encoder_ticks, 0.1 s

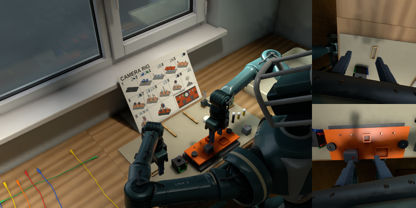R joints 100 15 -97 110 -82 82 83, 348 11 133, 1 0 -100, 19 -98 0, 50. L joints 107 68 -110 118 94 -83 -47, 393 299 115, 0 0 -100, 100 -9 0, 60. Torso joints 300. Base. Camera -318 773 1188, 62 -43 -65, -61 -79 -5
3191,2215,944,3303,1111,2984,2996,50,3269,2822,792,3390,3112,1103,1517,60,300,0,0,2048

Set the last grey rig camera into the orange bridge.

3174,2343,934,3394,1081,2986,2729,51,3269,2822,792,3390,3112,1103,1518,60,300,0,0,2048
